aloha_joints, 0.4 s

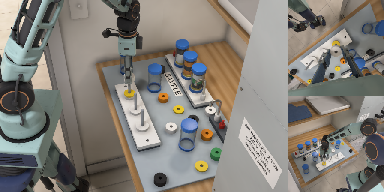R joints -24 25 28 115 -17 44 62, 321 321 153, 0 0 -100, 0 100 0, 40. Torso joints 424. Base. Camera 430 -692 989, -4 73 -68, 100 6 1
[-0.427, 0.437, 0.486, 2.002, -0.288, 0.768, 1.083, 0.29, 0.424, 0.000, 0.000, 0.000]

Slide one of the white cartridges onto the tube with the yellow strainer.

[-0.470, 0.563, 0.438, 2.031, -0.396, 0.626, 1.173, 0.27, 0.424, 0.000, 0.000, 0.000]
